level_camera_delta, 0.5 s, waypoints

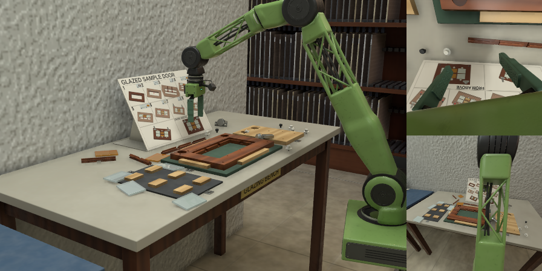R -30 407 1900, 0 100 0, -33 0 -94, 104. Base. Camera 497, 0 25 97, 100 0 0

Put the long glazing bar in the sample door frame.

R500500500500500500500 B510536580
